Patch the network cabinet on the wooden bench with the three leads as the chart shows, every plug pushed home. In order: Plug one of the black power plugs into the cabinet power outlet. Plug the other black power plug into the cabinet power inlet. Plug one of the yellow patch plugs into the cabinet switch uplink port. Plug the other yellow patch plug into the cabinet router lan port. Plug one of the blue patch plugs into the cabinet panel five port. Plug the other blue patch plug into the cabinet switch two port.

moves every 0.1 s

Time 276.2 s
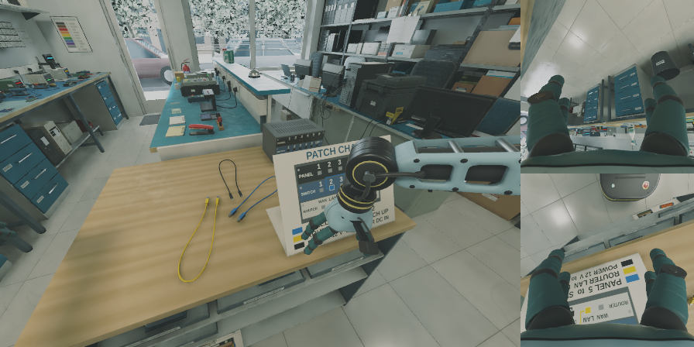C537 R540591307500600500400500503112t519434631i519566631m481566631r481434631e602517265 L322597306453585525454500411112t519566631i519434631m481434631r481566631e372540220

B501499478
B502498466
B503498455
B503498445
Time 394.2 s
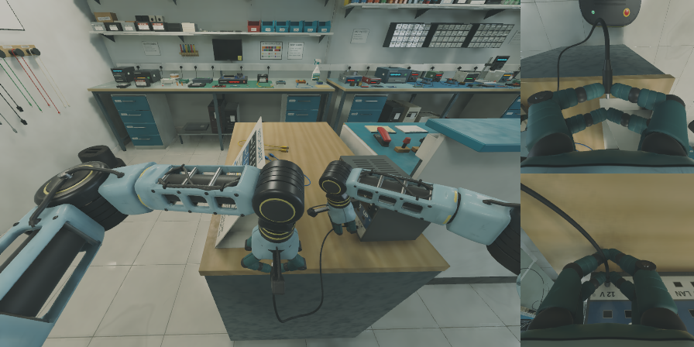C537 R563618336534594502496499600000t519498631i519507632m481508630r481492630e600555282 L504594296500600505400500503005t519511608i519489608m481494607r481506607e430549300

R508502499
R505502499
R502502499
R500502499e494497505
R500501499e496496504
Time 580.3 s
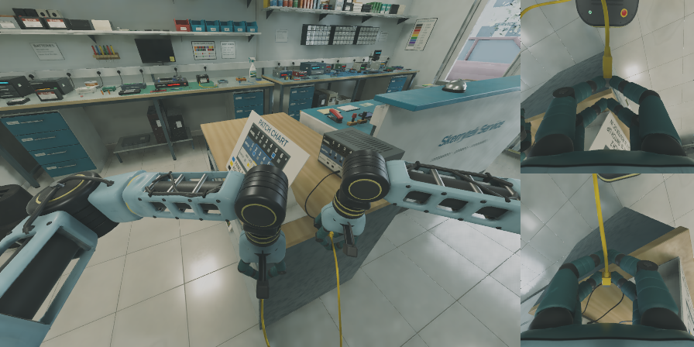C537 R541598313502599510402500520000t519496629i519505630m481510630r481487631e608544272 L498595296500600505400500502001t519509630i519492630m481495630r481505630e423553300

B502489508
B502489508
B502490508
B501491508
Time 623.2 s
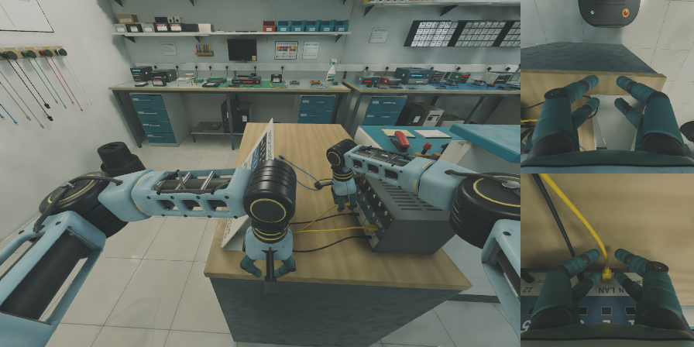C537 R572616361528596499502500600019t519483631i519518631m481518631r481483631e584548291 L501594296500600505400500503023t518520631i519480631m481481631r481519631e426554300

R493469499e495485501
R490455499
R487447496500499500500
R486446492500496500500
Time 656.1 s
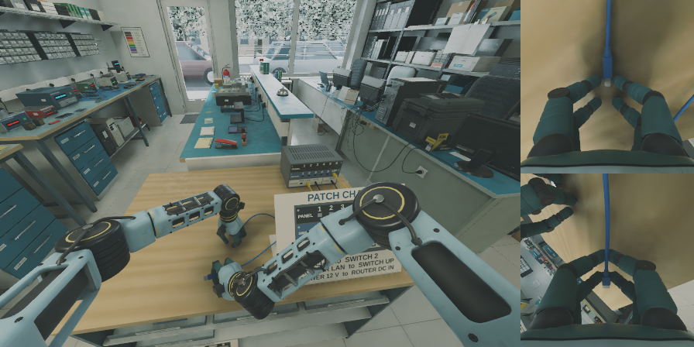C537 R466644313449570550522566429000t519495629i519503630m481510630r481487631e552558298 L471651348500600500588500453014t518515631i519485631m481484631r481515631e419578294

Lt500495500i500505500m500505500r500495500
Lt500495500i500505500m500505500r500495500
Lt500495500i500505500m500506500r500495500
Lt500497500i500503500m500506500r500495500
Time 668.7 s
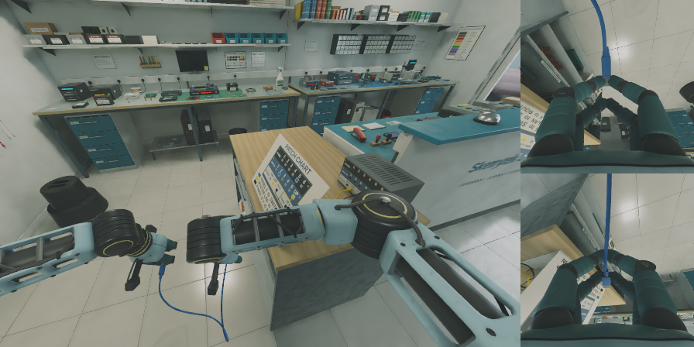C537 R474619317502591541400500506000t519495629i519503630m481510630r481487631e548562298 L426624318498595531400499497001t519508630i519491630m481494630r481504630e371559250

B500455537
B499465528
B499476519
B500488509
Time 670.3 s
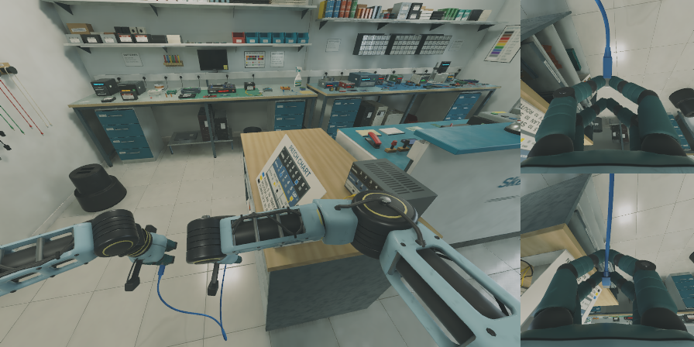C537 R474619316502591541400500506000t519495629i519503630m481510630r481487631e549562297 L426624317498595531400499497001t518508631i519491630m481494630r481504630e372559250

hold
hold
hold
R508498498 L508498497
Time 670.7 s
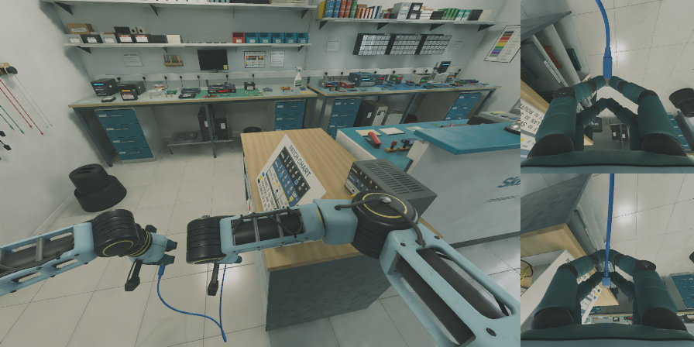C537 R474619316502591541400500506000t519495629i519503630m481510630r481487631e549562297 L426624317498595531400499497001t518508631i519491630m481494630r481504630e372559250

R516497497499501500500 L517497494499500500500
R532495497497503501500 L532494490498501500500
R545494496496504501500 L546492486
R556493495495505501500 L557490483497501500500
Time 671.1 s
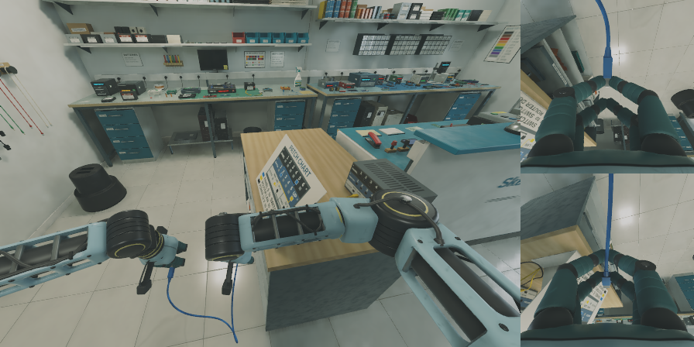C537 R484618315502592538400499509000t519495629i519503630m481510630r481487631e558562298 L437623314499596529400499498001t518508631i519491630m481494630r481504630e374560255

R561492494495505500500 L562490482497501500500
R562492493494505500500 L564490481497502500500
R562491493494506500500e558493485 L564490481497502500500e536510554
R562491494494506500500 L564489480497502499500
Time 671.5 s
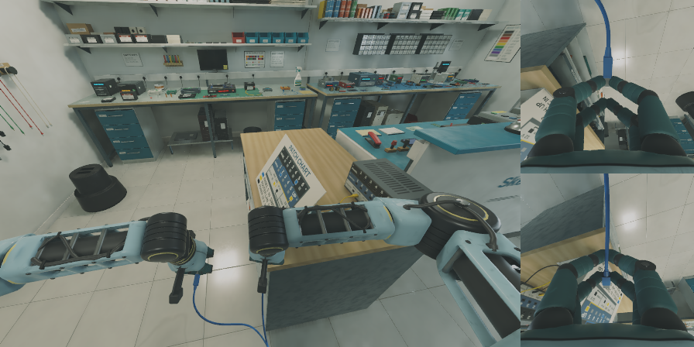C537 R504615313503595532401498515000t519495629i519503630m481510630r481487631e576561294 L457619308499597526400499499001t518508631i519491630m481494630r481504630e383565272

R563491494494506500500 L564489480497501500500
R564492493494505500500 L564490480496501500500
R564492493494505500500 L565490481497501500500
R564492494494506500500 L565490480497502499500
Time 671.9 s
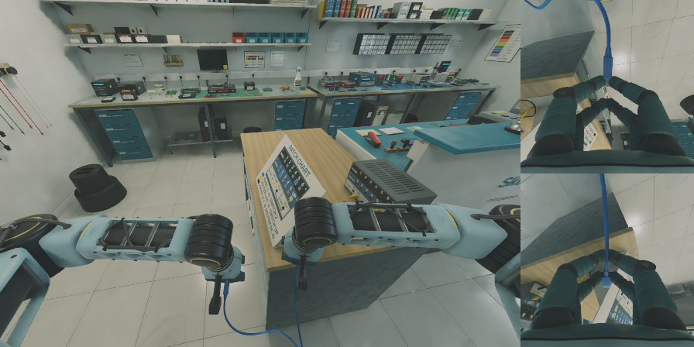C537 R525613311504597526402498520000t519495629i519503630m481510630r481487631e595559285 L478616302499598522400499500001t518508631i519491630m481494630r481504630e400568288

R563492494494506500500 L564489480497502499500
R561492493494506500500 L562490480497502499500e564500525
R557492493494505500500 L558490482497501499500e561496519
R545493495495504500500 L546492485498501499500e548490513
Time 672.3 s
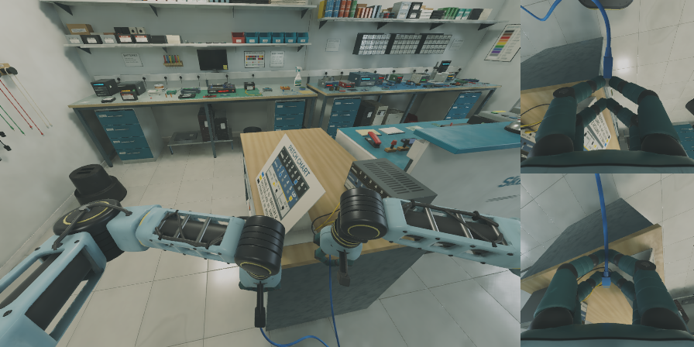C537 R544610309504598519404499526000t519495629i519503630m481510630r481487631e610557270 L499613296499598519400499502001t518508631i519491630m481494630r481504630e422568298

R532495496496503500500 L532494489498501499500e533486508
R517497498 L517497493e518488504
R507498499 Le507492502
hold
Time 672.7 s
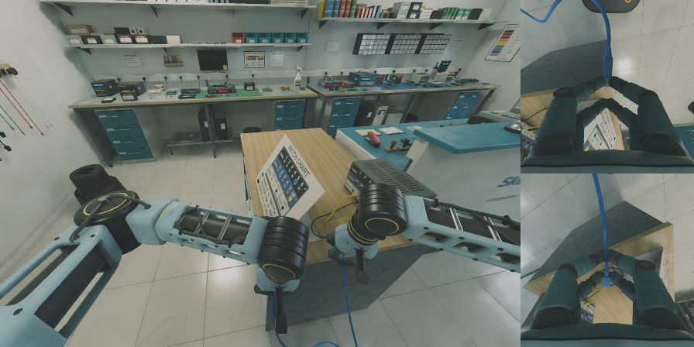C537 R550609309504599517404500528000t519495629i519503630m481510630r481487631e615556263 L505612294500599517400499503001t518508631i519491630m481494630r481504630e431564300

hold
hold
hold
hold
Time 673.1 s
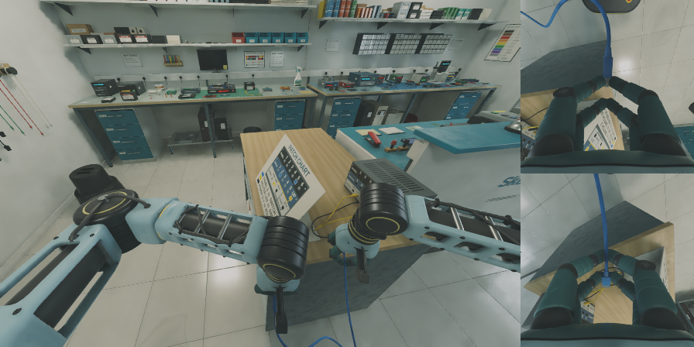C537 R551609309505599516404500528000t519495629i519503630m481510630r481487631e615556263 L505612293500599517400500503001t518508631i519491630m481494630r481504630e431564300

hold
R497499498 L497500500
hold
hold
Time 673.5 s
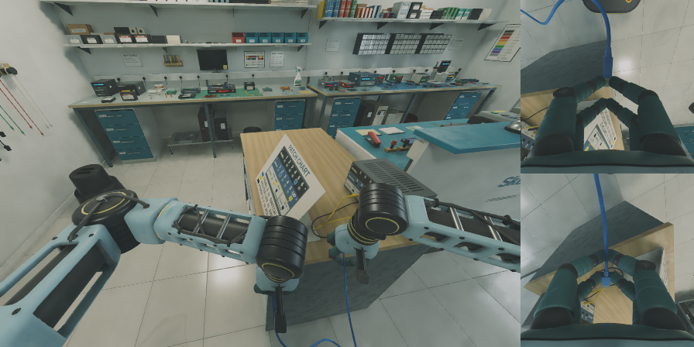C537 R550609309505599516404500528000t519495629i519503630m481510630r481487631e615556263 L505612294500599517400500503001t518508631i519491630m481494630r481504630e430564300

hold
hold
hold
hold
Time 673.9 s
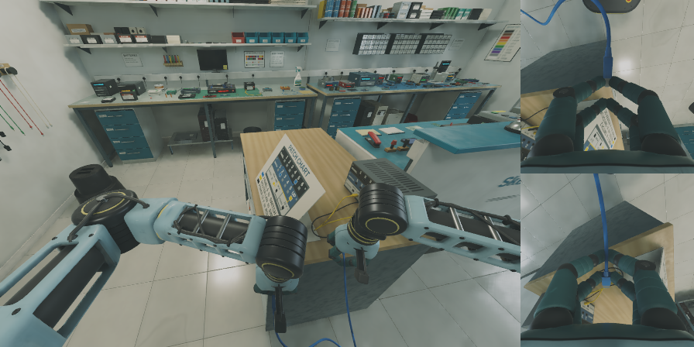C537 R550609309505599516404500528000t519495629i519503630m481510630r481487631e615556263 L505612294500599517400500503001t518508631i519491630m481494630r481504630e430564300

B500499501
B501497501
B502495502
B502494503
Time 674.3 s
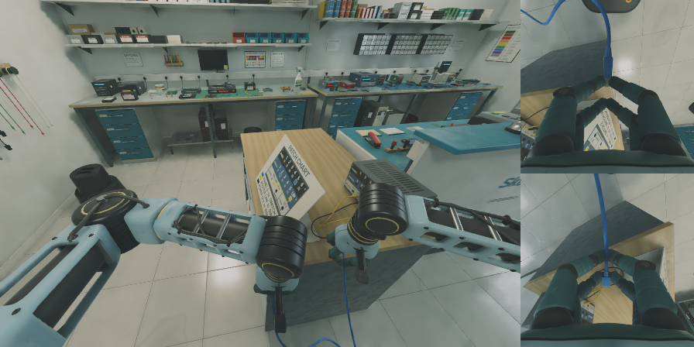C537 R550609309505599517404500528000t519495629i519503630m481510630r481487631e615556263 L505612294500599517400500503001t518508631i519491630m481494630r481504630e430564300

B502494503
B502493503
B503492504
B503491505
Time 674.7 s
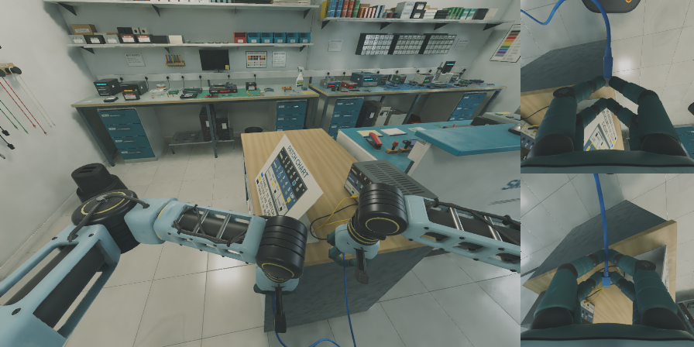C537 R550609309505599517404500528000t519495629i519503630m481510630r481487631e615556263 L505612294500599517400500503001t518508631i519491630m481494630r481504630e430564300

B503490505
B503490505
B504490505
B504490505
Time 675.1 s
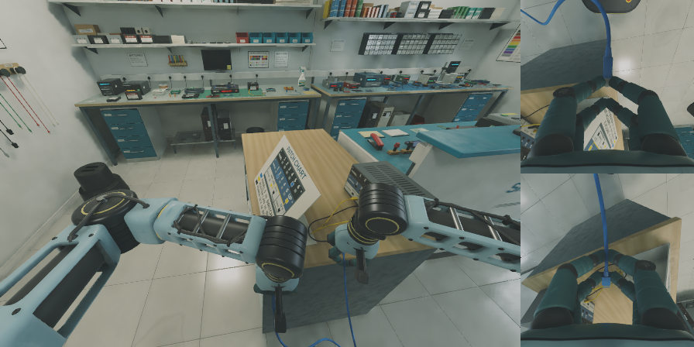C537 R550609309505599517404500528000t519495629i519503630m481510630r481487631e614556263 L505612294500599517400500503001t518508631i519491630m481494630r481504630e430564300

B504490505
B503490505
B503490504
B503491504
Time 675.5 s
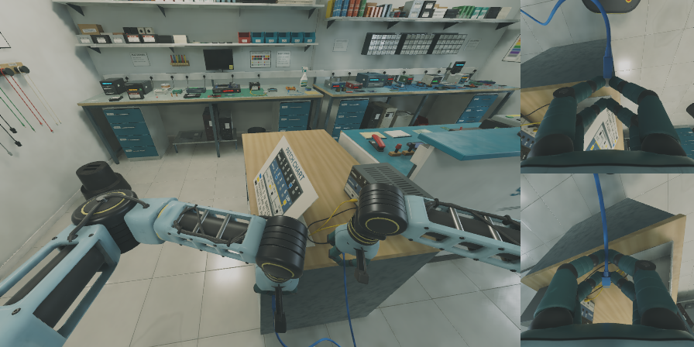C537 R550609309505599516404500528000t519495629i519503630m481510630r481487631e614556263 L505612294500599517400500503001t518508631i519491630m481494630r481504630e430564300

B503492504
B502494503
B501495502
B501496502
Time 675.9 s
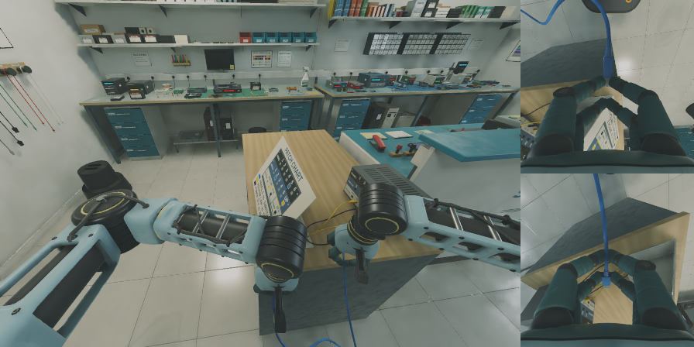C537 R550609309505599516404500528000t519495629i519503630m481510630r481487631e614556263 L505612294500599517400500503001t518508631i519491630m481494630r481504630e430564300

L499499498 B501497502
B501498501
hold
B501499501
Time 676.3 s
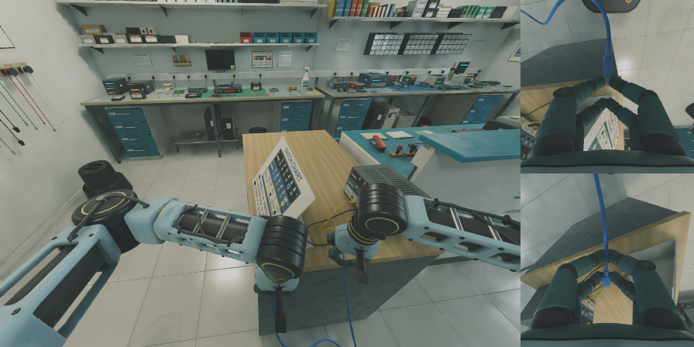C537 R550609309505599516404500528000t519495629i519503630m481510630r481487631e615556263 L505612294500599517400500503001t518508631i519491630m481494630r481504630e430564300

B501498501
Lt501478488i499536473 B501496502
Li499536473 B501494502
R500500499 Li499536473 B502493503
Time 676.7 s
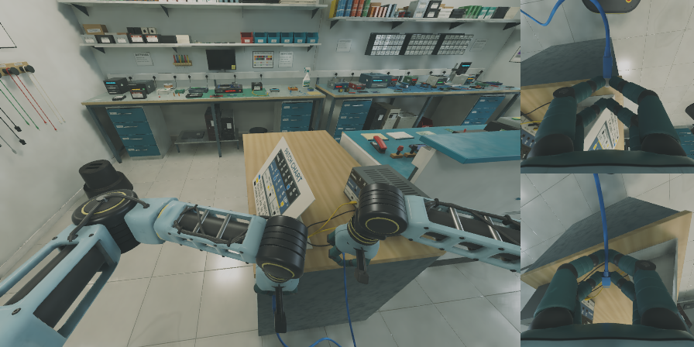C537 R550609309505599516404500528000t519495629i519503630m481510630r481487631e615556263 L505612294500599517400500503001t518508631i519491630m481494630r481504630e430564300

Li499536473 B503493504
Li499536473 B503492504
Li499536473 B503491504
Li499536473 B503490505
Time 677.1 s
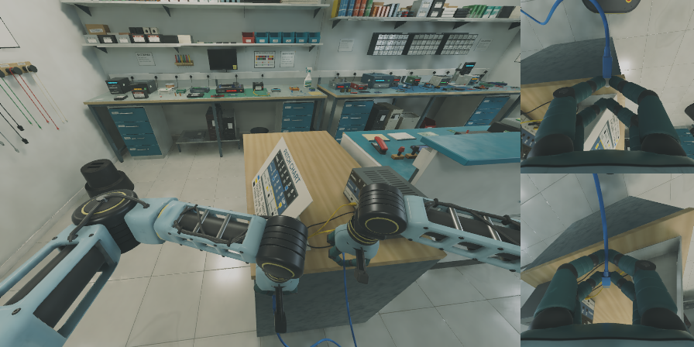C537 R550609309505599516404500528000t519495629i519503630m481510630r481487631e615556263 L505612294500599517400500503001t518508631i519491630m481494630r481504630e430564300

Li499536473 B504490505
Li499536473 B504490505
Li499536473 B503490505
Li499536473 B503490505
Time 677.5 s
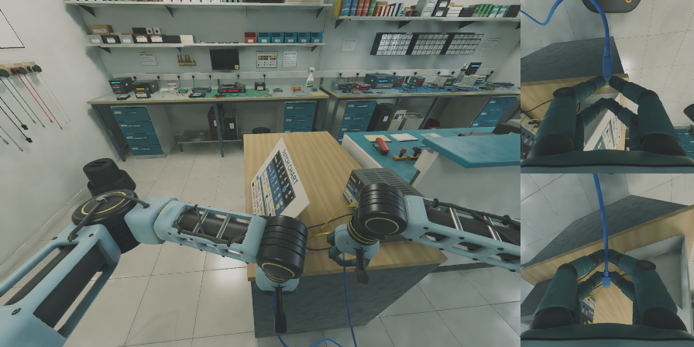C537 R550609309505599516404500528000t519495629i519503630m481510630r481487631e614556263 L505612294500599517400500503001t518508631i519491630m481494630r481504630e430564300

Li499536473 B503490505
Li499536473 B503491504
Li499536473 B502492504
Li499536473 B502494503
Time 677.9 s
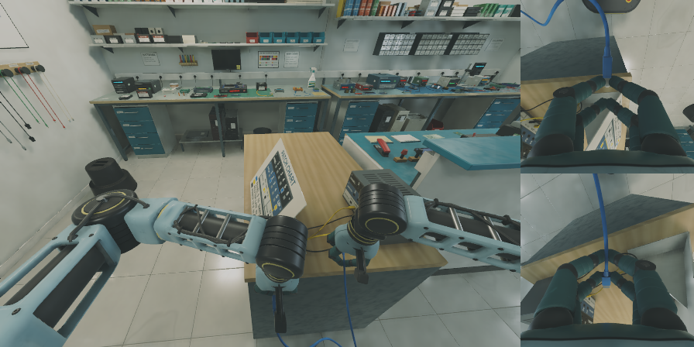C537 R550609309505599516404500528000t519495629i519503630m481510630r481487631e614556263 L505612294500599517400500503001t518508631i519491630m481494630r481504630e430564300

Li499536473 B502495503
B502496502
B501497501
hold
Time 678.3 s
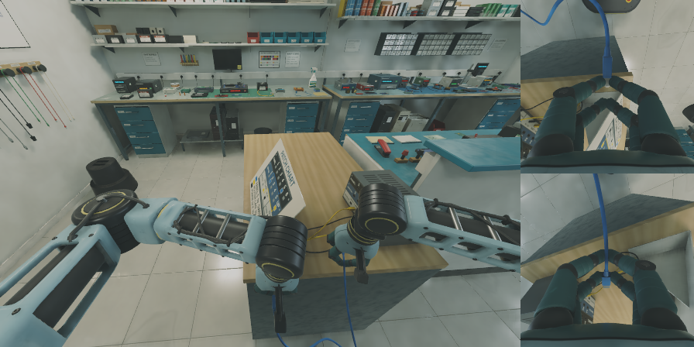C537 R550609309505599516404500528000t519495629i519503630m481510630r481487631e615556263 L505612294500599517400500503001t518508631i519491630m481494630r481504630e430564300

hold
B501498501
B501497502
B501495503
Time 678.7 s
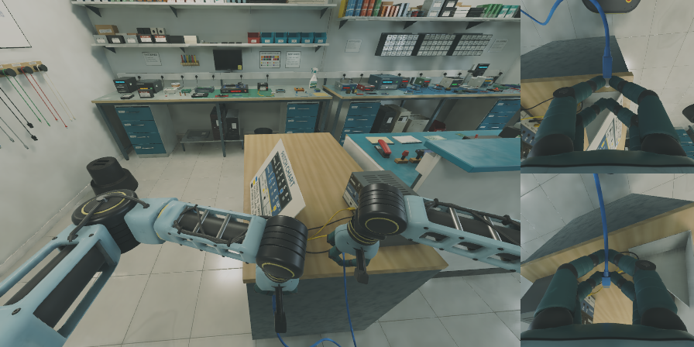C537 R550609309505599516404500528000t519495629i519503630m481510630r481487631e615556263 L505612294500599517400500503001t518508631i519491630m481494630r481504630e430564300

B502494503
B503493503
B503492503
B503491504
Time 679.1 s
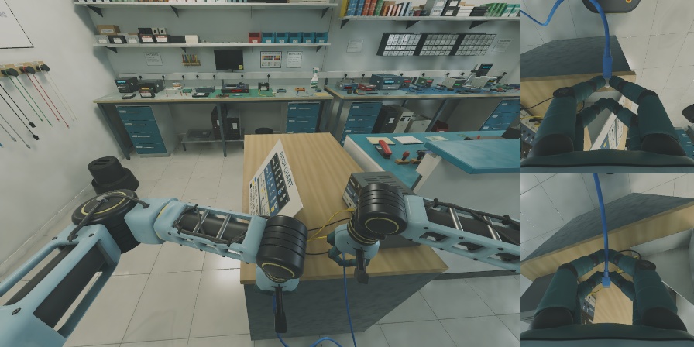C537 R550609309505599516404500528000t519495629i519503630m481510630r481487631e614556263 L505612294500599517400500503001t518508631i519491630m481494630r481504630e430564300

B503491505
B503491505
B503490505
B504490505
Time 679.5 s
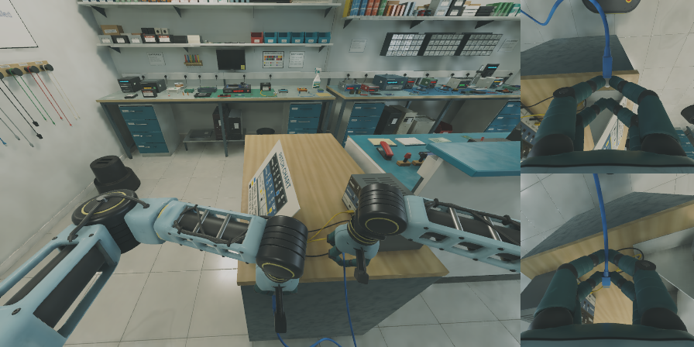C537 R550609309505599517404500528000t519495629i519503630m481510630r481487631e614556263 L505612294500599517400500503001t518508631i519491630m481494630r481504630e430564300

B504490505
B503490504
B503491504
B503492504
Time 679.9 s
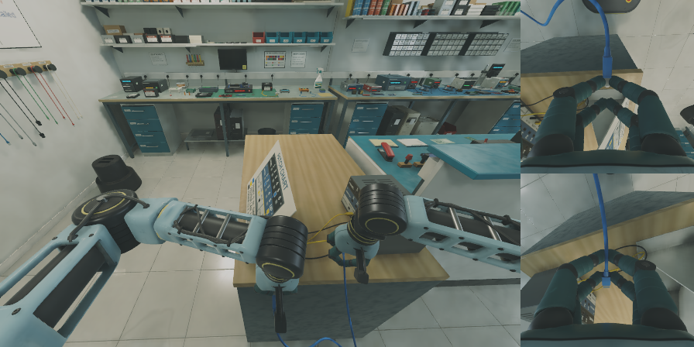C537 R550609309505599516404500528000t519495629i519503630m481510630r481487631e614556263 L505612294500599517400500503001t518508631i519491630m481494630r481504630e430564300

B502493504
B501494503
B501495502
B502497502
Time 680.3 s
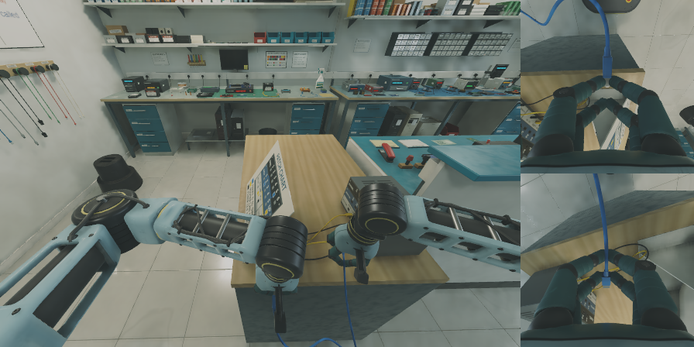C537 R550609309505599517404500528000t519495629i519503630m481510630r481487631e614556263 L505612294500599517400500503001t518508631i519491630m481494630r481504630e430564300

B501498501
hold
B500499500
B501498501
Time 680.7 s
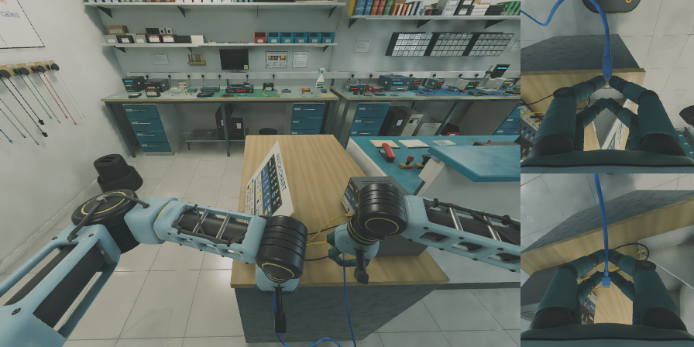C537 R550609309505599517404500528000t519495629i519503630m481510630r481487631e615556263 L505612294500599517400500503001t518508631i519491630m481494630r481504630e430564300

B501496502
B502495503
B502494503
B503492504
